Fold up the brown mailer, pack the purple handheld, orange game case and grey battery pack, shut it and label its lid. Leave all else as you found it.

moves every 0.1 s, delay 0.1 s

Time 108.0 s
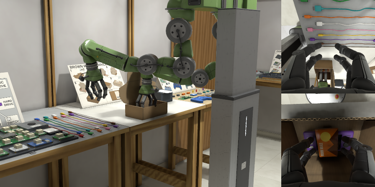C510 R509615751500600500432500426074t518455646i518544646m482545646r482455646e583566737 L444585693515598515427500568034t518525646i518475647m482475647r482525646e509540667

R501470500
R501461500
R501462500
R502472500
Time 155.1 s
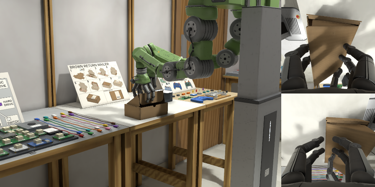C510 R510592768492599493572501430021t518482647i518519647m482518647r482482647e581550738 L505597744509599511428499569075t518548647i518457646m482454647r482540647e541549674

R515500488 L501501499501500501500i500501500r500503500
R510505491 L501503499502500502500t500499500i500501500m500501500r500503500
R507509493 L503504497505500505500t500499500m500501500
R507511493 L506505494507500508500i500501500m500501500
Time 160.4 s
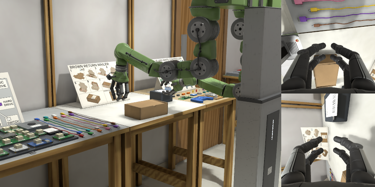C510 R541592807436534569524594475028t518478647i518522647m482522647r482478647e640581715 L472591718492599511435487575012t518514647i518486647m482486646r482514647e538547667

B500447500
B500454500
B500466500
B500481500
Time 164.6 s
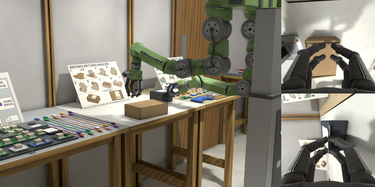C510 R551600834436535568524594475000t518495646i518506645m482505647r482494647e651581741 L489590737491599510435487575012t518514647i518486647m482486646r482514647e556547687

R510468489
R511468485
R511468478
R505475468
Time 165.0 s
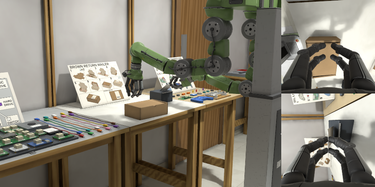C510 R555587829436535569524594475000t518495646i518506645m482505647r482494647e654580738 L489590737491599510435487575012t518514647i518486647m482486646r482514647e556547687

R495487457
R486497449500501500500
R483502447
R482503447500501501500
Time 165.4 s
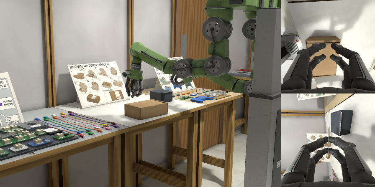C510 R554581812437535569524594475000t518495646i518506645m482505647r482494647e660580734 L490590736491599510435487575012t518514647i518486647m482486646r482514647e556547687

R482504447500501500500
R482504447500501500500
R482503447500501500500
R484503453500501500500
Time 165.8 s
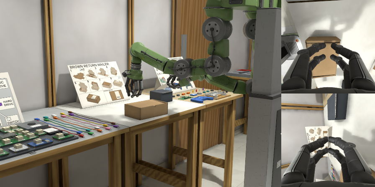C510 R546582790438534571523594474000t518495646i518506645m482505647r482494647e659580736 L489590737491599510435487575012t518514647i518486647m482486646r482514647e556547687

R487502463
R492502476
R497501489
R500500497
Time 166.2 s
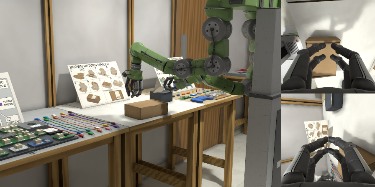C510 R540583774439534571523594475000t518495646i518506645m482505647r482494647e653580736 L489590736491599510435487575012t518514647i518486647m482486646r482514647e556547687

hold
hold
B500503500
B500513500
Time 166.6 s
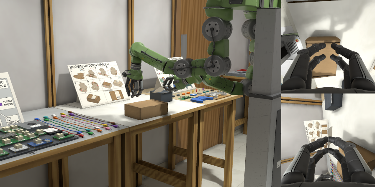C510 R540584773439534571523594474000t518495646i518506645m482505647r482494647e653580736 L489590737491599510435487575012t518514647i518486647m482486646r482514647e556547687

B500528500
B500541500
B500549500
B500552500
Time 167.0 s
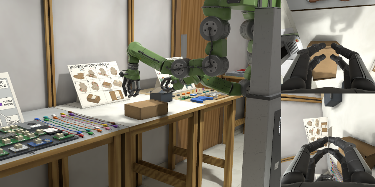C510 R534584767438534571522594474000t518495646i518506645m482505647r482494647e646580729 L484590730491599510435487575012t518514647i518486647m482486646r482514647e549547679

B500549500
B500542500
B500530500
B500516500
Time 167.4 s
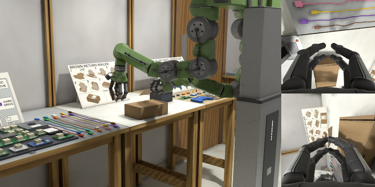C510 R518584750439534571523594475000t518495646i518506645m482505647r482494647e632580714 L468591713492599511435487575012t518514647i518486647m482486646r482514647e535547664

hold
hold
hold
hold
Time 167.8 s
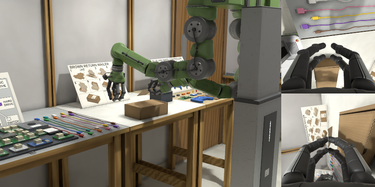C510 R517584748439534571523594474000t518495646i518506645m482505647r482494647e630580711 L466590711491599510435487575012t518514647i518486647m482486646r482514647e533547661

hold
hold
hold
hold
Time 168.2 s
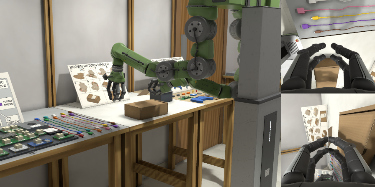C510 R516584748439534571523594474000t518495646i518506645m482505647r482494647e630580711 L466590711491599510435487575012t518514647i518486647m482486646r482514647e532547661

hold
R502505501 L508498510499500500500
R502510500 L515497520498500499500
R502508500 L522496531498500498500
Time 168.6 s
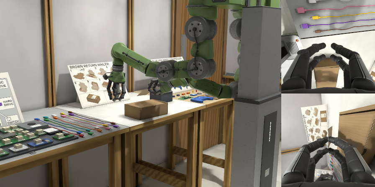C510 R516584748439534571523594474000t518495646i518506645m482505647r482494647e630580711 L467590712491599510435487575012t518514647i518486647m482486646r482514647e533547662

L527494539497500497500
L530494543497500497500
L531494544497500497500
L531494543497500497500
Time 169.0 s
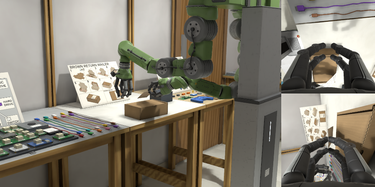C510 R517587748439534571523594474000t518495646i518506645m482505647r482494647e630580711 L477588727495600505435493575012t518514647i518486647m482486646r482514647e533544671

L530494543497500497500
L530494542497500497500
L529494541497500497500
L524495533498500497500
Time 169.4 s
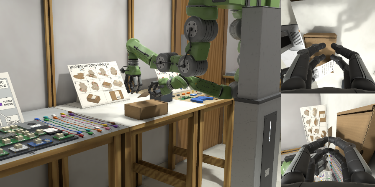C510 R517586748439534571523594474000t518495646i518506645m482505647r482494647e631580711 L490586746499600499435500576012t518514647i518486647m482486646r482514647e534538684

L518496524
L510498512
R501499499
hold
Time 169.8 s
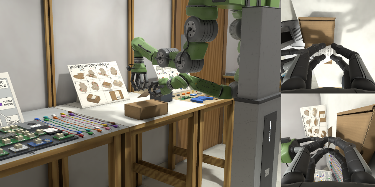C510 R517587748439534571523594474000t518495646i518506645m482505647r482494647e631580711 L498585757502600497435504576012t518514647i518486647m482486646r482514647e535534692

L500499498
hold
hold
R502507497500500501500
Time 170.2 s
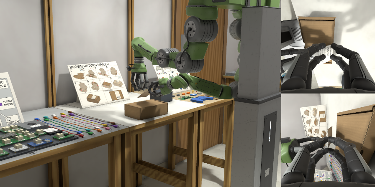C510 R517586748439534571523594474000t518495646i518506645m482505647r482494647e631580711 L498585757502600498435503576012t518514647i518486647m482486646r482514647e535535692

R503514495 L502500500
R504517494 L507506503
R504517495 L513513507499500499500
R504517495 L516520510
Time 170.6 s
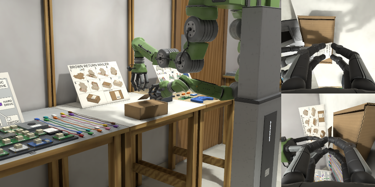C510 R518591747438534571522594474000t518495646i518506645m482505647r482494647e632581711 L499586757502600498435503576012t518514647i518486647m482486646r482514647e535535692

R504514496 L515522510
R503508497 L510522505
R501502499499500499500 L504520501
R500499500497500497500 L502517498
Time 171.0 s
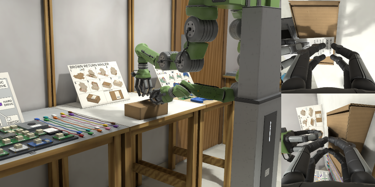C510 R519597745438534571522594474000t518495646i518506645m482505647r482494647e634581711 L505595761503600496435505575012t518514647i518486647m482486646r482514647e537539694

R499498500494500495500i500485493r500522488 L501512498
R499498500494500495500 L501509498501500501500
R499498501495500496500 L501507498502500502500
R500499501497500497500 L502507498502500502500
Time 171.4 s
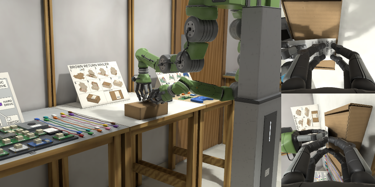C510 R519597746440542569527591468000t518495646i518506645m482505647r482494647e632581711 L505601761502600497435504576012t518514647i518486647m482486646r482514647e538543694

L502506498502500501500
L502506498
hold
Lt500502501
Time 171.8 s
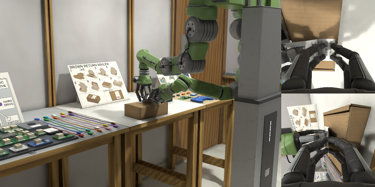C510 R518597746442545567530589466000t518495646i518506645m482505647r482495647e631580711 L505602761500600500434500576011t518513646i518486647m482486646r482513646e539545692

Lr500502501
Lt500503501
Li500499500
R500499499 Lr500503501
Lt500503502
Lt500504502r500503502
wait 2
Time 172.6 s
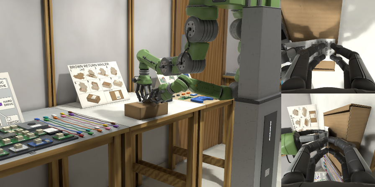C510 R518597746442545567530589466000t518495646i518506645m482505647r482495647e631580711 L505602761500600500434500576012t518513646i518485647m482486646r482513646e539545692

Rt500506497i500492497m500489495r500511495 Lr500504502
Rt499500500i500499500m500499500r500501500 Lt500505502
Rt500499500i500501500m500501500r500499500
R500499499t500499500i500502500m500502500r500499500
Rt500498499i500502499m500502499r500498499 Lr500504502
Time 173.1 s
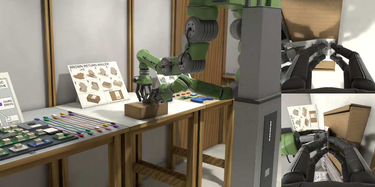C510 R518597746442545567529589466000t518493646i518507646m482507647r482493647e631580711 L505602761500600500434500575012t519514646i518485647m482486646r482514646e539545692

Rt500498499i500502499m500503499r500497499 Lt500505502
Rt500492500i500509500m500510499r500491500
Rt500490501i500511501m500513499r500489500
Rm500512499 Lr500505502
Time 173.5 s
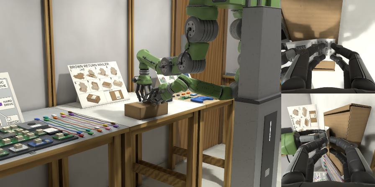C510 R518597746442545567529589466006t518489646i518511645m482512647r482490646e631580711 L505602761500600500434500575012t519514646i518485647m482486646r482514646e539545692

Rm500508499 Lt500506502
hold
Rt500499500i500501500
Rm500499500
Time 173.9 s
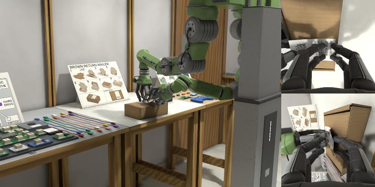C510 R518597746442545567529589466023t518482647i518520646m482524646r482481646e631580711 L505602761500600500434500575013t519514646i518485647m482486646r482514646e539545692

Lr500505502
Rm500497500
R501500499m500497500
Rm500497500 Lr500505502
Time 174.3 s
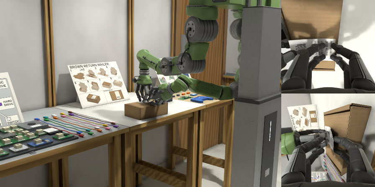C510 R518597746442545567529589466024t518481647i518521646m482523646r482481646e631580711 L505602761500600500434500575013t519514646i518485647m482486646r482514646e539545692

Ri500499500m500497500
Rm500497500
hold
Ri500499500m500498500
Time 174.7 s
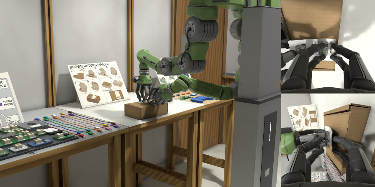C510 R518597746442545567529589466023t518481647i518520646m482520646r482481646e631580711 L505602761500600500434500576013t519514646i518485647m482486646r482514646e539545692

R502499497
R505499495
R507498492
R510497488499500500500m500497499 Lt499506503r500506502
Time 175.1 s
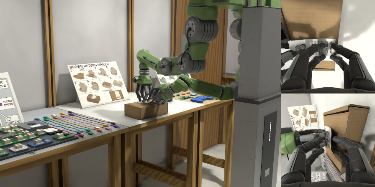C510 R519597745442545568529589466022t518481647i518519646m482520648r482481646e631580711 L505602761500600500434500575013t519514646i518485647m482486646r482514646e539545692

R513497484 Lr500507503
R512497484m500498498
R507499491m500499499 Lt500506502
hold
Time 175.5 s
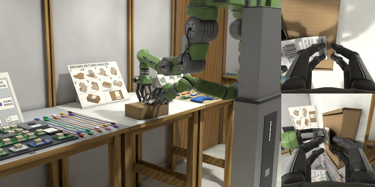C510 R524596739442545567529589465022t518481647i518519646m482517647r482481646e635580711 L505602761500600500434500576014t518515647i518485646m482486646r482515647e539545692

Rm500501500
hold
Lr500505501
Rm500501500
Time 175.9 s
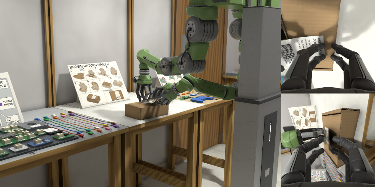C510 R524596739442546567529589465022t518481647i518519646m482518646r482481646e635580711 L505602761500600500434500575013t518515647i518485646m482486646r482515647e539545692

R500500500
R500501500m500501500 Lr500504501
hold
Rm500501501 Lt500505501
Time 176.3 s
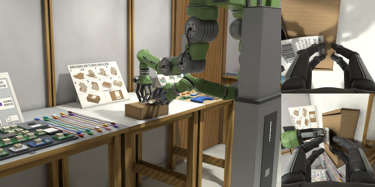C510 R524596739442546567529589465022t518481647i518519646m482518646r482481646e635580711 L505602761500600500434500576014t518515647i518485646m482486646r482515647e539545692

hold
hold
Lt500505502r500503502
hold
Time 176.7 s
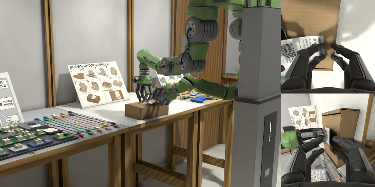C510 R524596739442546567529589465022t518481647i518519646m482520647r482481646e635580712 L505602761500600500434500576014t518515646i518485646m482486646r482516646e539545692

hold
hold
L501498498r500502502
Rm500499499 L501491498
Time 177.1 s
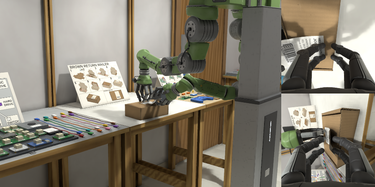C510 R524596739442546567529589465022t518481647i518519646m482520647r482481646e635580712 L505602761500600500434500575013t518515646i518485646m482486646r482515647e539545692

R500499500 L500485499t500501501
R500499500 L501482499t500496499r500498499
R498499501 L501488499r500497498
R496500504
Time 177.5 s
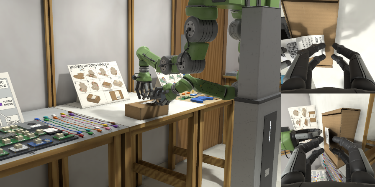C510 R524596739442546567530589465022t518481647i518519646m482518646r482481646e635580712 L505598761501600499434501576017t518518648i518485646m482486646r482517648e539543692

R495500506501501500500
R494500507 Lt500499499
R494500506m500501501
R495500505
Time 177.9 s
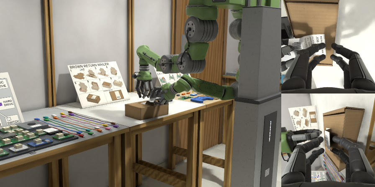C510 R522596742442545568529589465022t518481647i518519646m482518646r482481646e633580711 L505597761501600499435501576014t518515647i518485646m482486646r482514647e539542692

R497499503
hold
hold
R501500499
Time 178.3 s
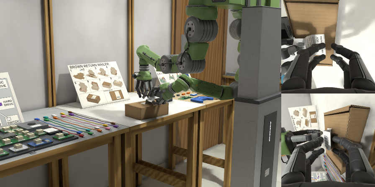C510 R520596744442545568529589465022t518481647i518519646m482519647r482481646e631580711 L505596761501600499435501576013t518514646i518485646m482486646r482514647e539542692

hold
hold
hold
R501500498
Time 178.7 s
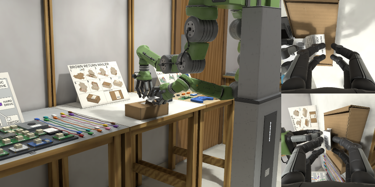C510 R520596744442545568529589465022t518481647i518519646m482519647r482481646e632580711 L505597761501600499435501576013t518514646i518485646m482486646r482514647e539542692

hold
Rm500499499
hold
R501499500
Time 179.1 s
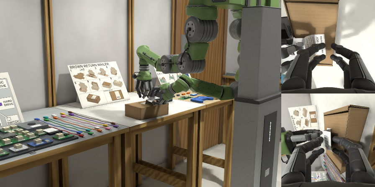C510 R520596743442545568529589466022t518481647i518519646m482519647r482481646e632580711 L505596761501600499435501576013t518514646i518485646m482486646r482514647e539542692

L497499495
L491499487
L485499480501500501500
Rm500501501 L481499475
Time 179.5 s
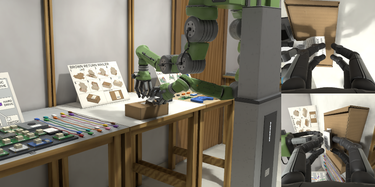C510 R520596744442545568529589465022t518481647i518519646m482518646r482481646e632580711 L504596759501600499435501576013t518514646i518485646m482486646r482514647e538543691

L481500473500501500500
L484501473
L492503473
L501505474
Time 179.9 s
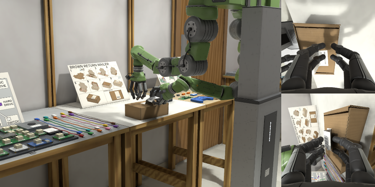C510 R520596743442545568529589466022t518481647i518519646m482519647r482481646e632580711 L496597748500600500435500576013t518514646i518485646m482486646r482514647e536546683

R500496500 L506507479
R499491501 L506510486
R498487503 L503512492e504505494
R497486504 L502512496e502503496
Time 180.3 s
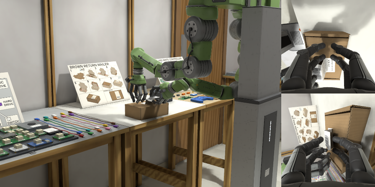C510 R520595744442545568529589466022t518481647i518519646m482519647r482481646e631580711 L496600739500600500435500576013t518514646i518485646m482486646r482514647e539550676

R497487504 L501509498
R498490504
R498492504m500499499
R497493504 L501502499500500500500t500501501
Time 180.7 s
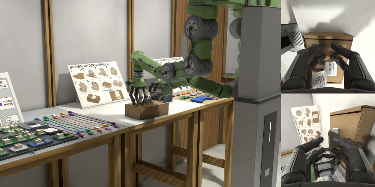C510 R518590746442545568529589465022t518481647i518519646m482519647r482481646e629579711 L497603739500600500435500576013t518514646i518485646m482486646r482514646e540551675

R496493504
R496493504 Lr500501501
R496494504
R496495504
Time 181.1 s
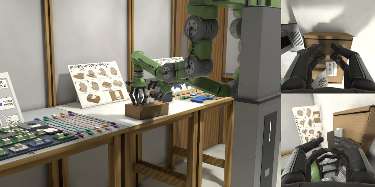C510 R517587747442545568529589466022t518481647i518519646m482519646r482481646e627579710 L497603739500600500435499576012t518514646i518485646m482486646r482514646e540551675

R497496503m500500501
Lt500502501r500502501
R500499500
hold
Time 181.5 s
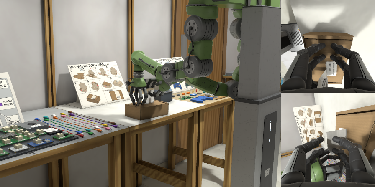C510 R515585749442545568529589466022t518481647i518519646m482519647r482481646e626578710 L497603739500600500435499576012t518514646i518485646m482486646r482514646e540551675

hold
hold
R500498501m500501500 Lt500502501
R499496502
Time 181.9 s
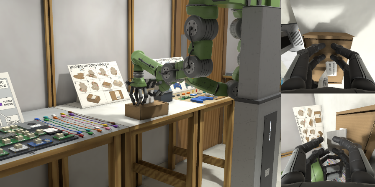C510 R515585749442545568529589466022t518481647i518519646m482519647r482481646e625578710 L497603739500600500435499576013t518514646i518485646m482486646r482514646e540551675

R498494502 Lt500503501r500503501
R498494502
R498495503m500499499
R498495503
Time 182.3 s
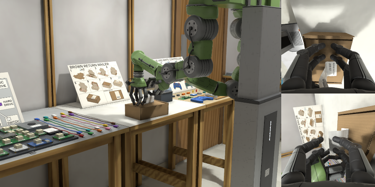C510 R515584750442545568529589466022t518481647i518519646m482521647r482481646e624578711 L497603738500600500435499576013t518514646i518485646m482486646r482514646e540551675

Rm500499500 Lt501503501
hold
hold
R500499499
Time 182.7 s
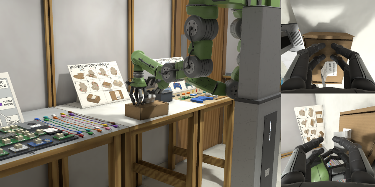C510 R514582751442545568529589465022t518481647i518519646m482519647r482481646e623578711 L497603738500600500435499576013t519514646i518485646m482486646r482514646e540551675

R502501498499500499500
R504504495498499498500
R506506493496498497500
R507507493496498496500 Lt500503502
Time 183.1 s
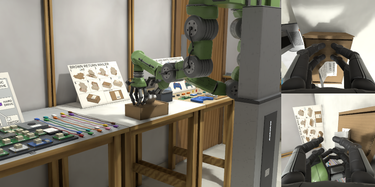C510 R515583750443547567531588464022t518481647i518519646m482519647r482481646e624578711 L497603738500600500435499576013t519514646i518485646m482486646r482514646e540551675

R506507494495498495500
R506509493493498494500
R506509494492498492500 Lr500503501
R506509495491498492500 Lr500502501
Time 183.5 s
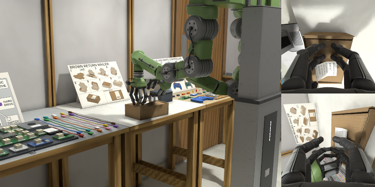C510 R517587747444556561538583459022t518481647i518519646m482519647r482481646e625577711 L497603738500600500435499576013t519514647i518485646m482486646r482515647e540551675

R505509495491498492500e492501501
R504508495493498493500 Lt499504501
R503505497495499495500
R502502499
